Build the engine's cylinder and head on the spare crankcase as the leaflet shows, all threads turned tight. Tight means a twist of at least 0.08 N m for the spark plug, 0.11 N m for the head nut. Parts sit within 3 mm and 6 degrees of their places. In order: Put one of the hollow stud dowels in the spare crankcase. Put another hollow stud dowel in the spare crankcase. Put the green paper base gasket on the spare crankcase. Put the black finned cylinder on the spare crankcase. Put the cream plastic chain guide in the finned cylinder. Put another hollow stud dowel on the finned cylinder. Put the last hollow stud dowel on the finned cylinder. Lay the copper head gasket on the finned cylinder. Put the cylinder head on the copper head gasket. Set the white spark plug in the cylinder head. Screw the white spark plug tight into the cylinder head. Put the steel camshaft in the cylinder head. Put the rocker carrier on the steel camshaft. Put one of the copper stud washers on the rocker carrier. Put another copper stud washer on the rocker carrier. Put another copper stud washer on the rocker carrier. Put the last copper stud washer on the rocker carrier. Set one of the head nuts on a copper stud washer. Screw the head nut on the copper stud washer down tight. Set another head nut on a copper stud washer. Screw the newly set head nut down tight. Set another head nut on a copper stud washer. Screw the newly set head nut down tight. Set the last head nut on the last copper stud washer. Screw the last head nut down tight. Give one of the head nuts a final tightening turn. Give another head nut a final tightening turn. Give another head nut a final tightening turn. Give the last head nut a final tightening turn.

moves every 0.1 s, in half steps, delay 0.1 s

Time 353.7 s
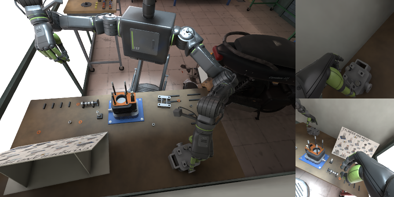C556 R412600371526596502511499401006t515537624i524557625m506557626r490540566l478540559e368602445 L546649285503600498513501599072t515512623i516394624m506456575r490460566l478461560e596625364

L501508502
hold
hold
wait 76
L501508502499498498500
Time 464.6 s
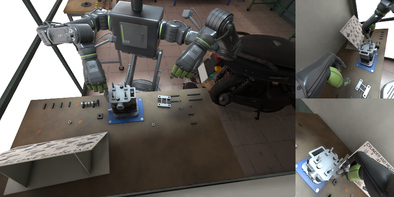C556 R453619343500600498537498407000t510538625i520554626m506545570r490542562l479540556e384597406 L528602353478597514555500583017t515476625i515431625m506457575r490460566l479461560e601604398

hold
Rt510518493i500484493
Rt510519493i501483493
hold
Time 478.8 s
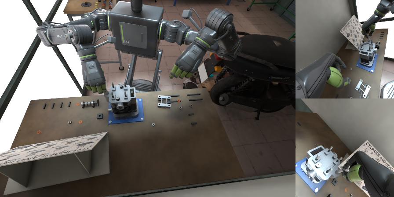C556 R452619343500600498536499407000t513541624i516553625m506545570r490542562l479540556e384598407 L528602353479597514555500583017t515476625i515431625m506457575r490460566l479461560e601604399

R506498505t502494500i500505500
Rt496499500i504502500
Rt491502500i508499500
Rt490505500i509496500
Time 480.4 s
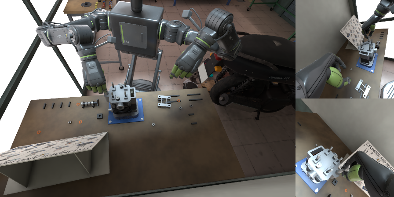C556 R453619343500600498536499407000t512541624i518553625m506545570r490542562l479540556e384598407 L528602353479597514555500583017t515476625i515431625m506457575r490460566l479461560e601604399

Ri502486494
Rt503493501i499505501
Rt503490501i499508501
hold
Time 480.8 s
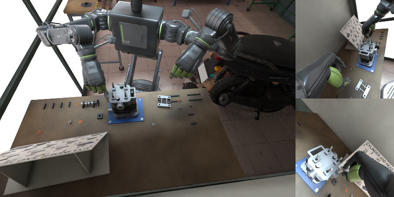C556 R452619343500600498536499407000t512540624i516554625m506545570r490542562l479540556e384598407 L528602353479597514555500583017t515476625i515431625m506457575r490460566l479461560e601604399

Rt500495500i503505500
Rt494501500i507500500
Rt490504500i509497500
Rt491506500i508495500
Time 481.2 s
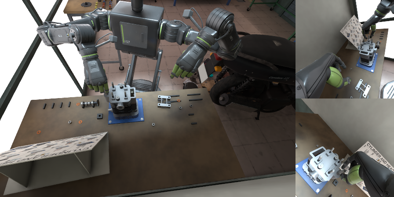C556 R454619344500600498537499407005t510532625i521560626m506545570r490542562l479540556e384598406 L528602353478597514555500583017t515476625i515431625m506457575r490460566l479461560e601604399

Rt498508500i502493499
Rt508512499i497488497
Rt514516497i494484494
Rt515509498i495489496
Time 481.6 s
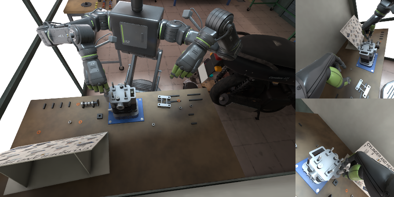C556 R454619344500600499537499407000t507541625i525552625m506545570r490542562l479540556e384598406 L528602353478597514555500583017t515476625i515431625m506457575r490460566l479461560e601604398

Rt514509498
Rt514510497
Rt513512496i498488495
Rt512514495i498486494
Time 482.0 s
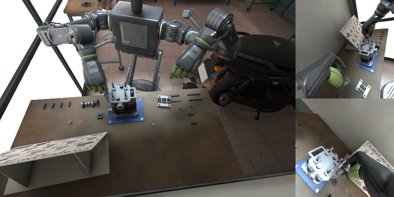C556 R453619343500600498537498407000t510539625i521554626m506545570r490542562l479540556e384598406 L528602353478597514555500583017t515476625i515431625m506457575r490460566l479461560e601604398

Rt511515494i498485493
Rt511515494
Rt510516493i501485493
hold
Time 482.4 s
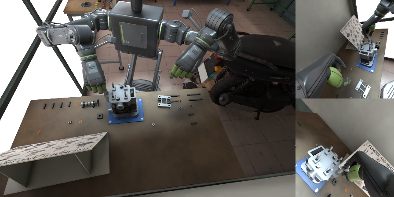C556 R452619343500600498536499407000t513541624i517552625m506545570r490542562l479540556e384598407 L528602353479597514555500583017t515476625i515431625m506457575r490460566l479461560e601604399

Rt503495501i500504501
Rt501490502i499507501
Rt502487502i499508501
Rt501492501i501506500
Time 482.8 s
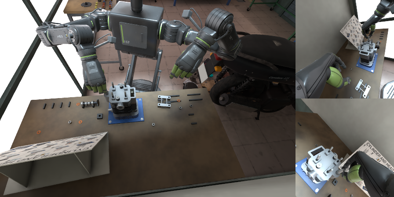C556 R453619343500600499537499407000t512536624i516557625m506545570r490542562l479540556e384598406 L528602353478597514555500583017t515476625i515431625m506457575r490460566l479461560e601604399

Rt496499500i505502500
Rt491503500i509498500
Rt490506500i509495500
Rt496507500i505494500
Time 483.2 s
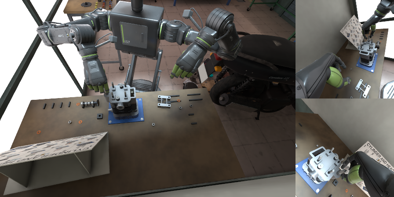C556 R454619344500600499537499407004t508533625i523559626m506545570r490542562l479540556e384598406 L528602353478597514555500583017t515476625i515431625m506457575r490460566l479461560e601604399

Rt504510499i498490498
Rt512514497i494485495
Rt513515497i494484494
Rt514509498i496489496
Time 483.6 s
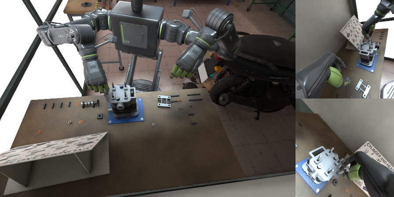C556 R454619344500600499537499407000t507541624i523552625m506545570r490542562l479540556e384598406 L528602353478597514555500583017t515476625i515431625m506457575r490460566l479461560e601604398

Ri498490496
Rt514511496i499489495
Rt513513495i498487494
Rt512515494i498486493
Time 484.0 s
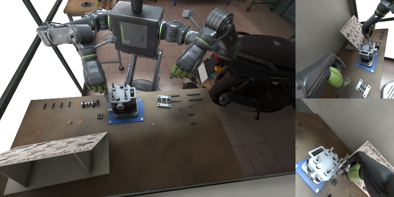C556 R453619343500600498537498407000t510539625i521554626m506545570r490542562l479540556e384598406 L528602353478597514555500583017t515476625i515431625m506457575r490460566l479461560e601604398

Ri499485493
Rt510515494
hold
hold
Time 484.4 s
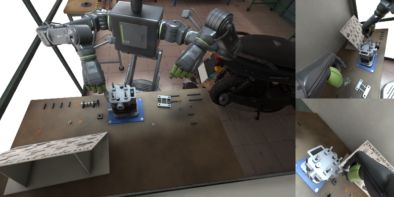C556 R452619343500600498536499407000t513542623i517552625m506545570r490542562l479540556e384598407 L527602353479597514555500583017t515476625i515431625m506457575r490460566l479461560e601604399

Rt503493501i499505501
Rt503490501i499508501
Rt502490501
Rt499495501i503504501
Rt493501500i508500500
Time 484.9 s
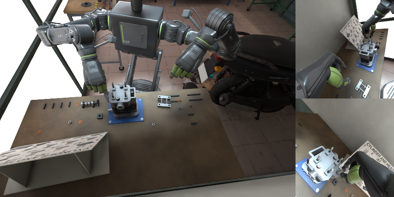C556 R454619344500600499537499407004t514533625i516558625m507545570r490542562l479540556e384598406 L528602353478597514555500583017t515476625i515431625m506457575r490460566l479461560e601604399

Rt490505500i510496500
Rt493507500i507495500
Rt501509500i501492499
Rt509513498i495487496
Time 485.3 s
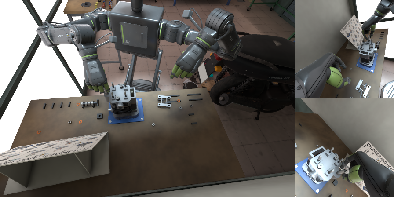C556 R454619343500600499537499407000t505535625i526557626m506545570r490542562l479540556e384598406 L528602353478597514555500583017t515476625i515431625m506457575r490460566l479461560e601604398

Rt514515497i494483494
Rt515509498i496489496
Rt514508498
Rt513510497i496489495
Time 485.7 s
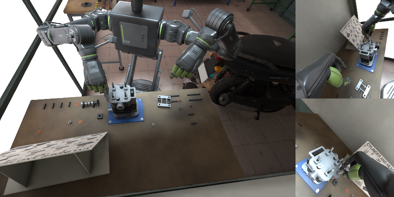C556 R454619343500600498537498407000t508541625i523552626m506545570r490542562l479540556e384598406 L528602353478597514555500583017t515476625i515431625m506457575r490460566l479461560e601604398

Rt513512496i497487494
Rt512513495i497486493
Rt511514494i498485493
Rt511515494
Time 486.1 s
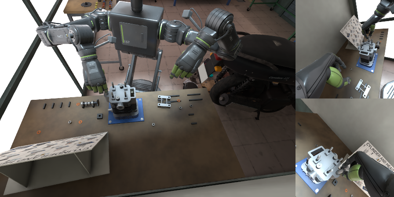C556 R453619343500600498537498407000t511540625i521553626m506545570r490542562l479540556e384598406 L528602353478597514555500583017t515476625i515431625m506457575r490460566l479461560e601604399

hold
Rt509515494
Rt503494501i500505501
Rt503491501i499508501
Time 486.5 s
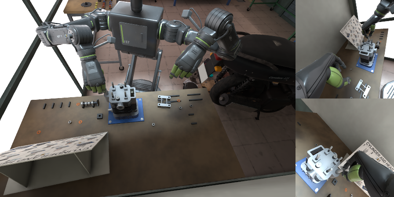C556 R452619343500600498536499407000t513542624i517552625m506545570r490542562l479540556e384598407 L527602353479597514555500583017t515476625i515431625m506457575r490460566l479461560e601604399

Rt503490501i499508501
Rt501495500i502505500
Rt494500500i506501500
Rt490504500i509497500
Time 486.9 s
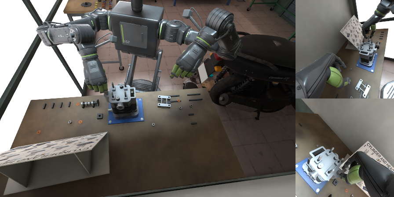C556 R454619344500600498537498407006t515532625i516560626m506545570r490542562l479540556e384598406 L528602354478597514555500583017t515476625i515431625m506457575r490460566l479461560e601604399

Rt490506500i508495500
Rt497508500i503493499
Rt506511499i497489497
Rt513515497i494484495
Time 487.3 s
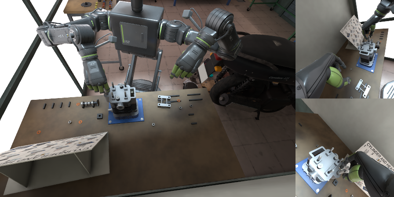C556 R454619343500600499537499407000t504537625i526555626m506545570r490542562l479540556e384598406 L528602353478597514555500583017t515476625i515431625m506457575r490460566l479461560e601604398

Rt516509498i496489496
Ri497490496
Rt514510498
Rt513512496i497488494
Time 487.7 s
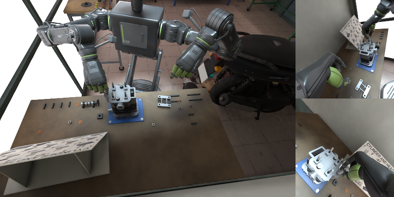C556 R453619343500600498537498407000t509540625i522553626m506545570r490542562l479540556e384598406 L528602353478597514555500583017t515476625i515431625m506457575r490460566l479461560e601604398

Rt512513495i497486494
Rt512515494i498485493
R502498506t511515494
hold
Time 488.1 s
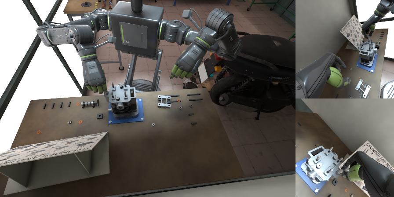C556 R453619343500600498536499407000t512540624i517553625m506545570r490542562l479540556e384598406 L528602353478597514555500583017t515476625i515431625m506457575r490460566l479461560e601604399

Rt509515494
Rt502494501i499504501
Rt502492501i499506501
Rt503490501i499508501
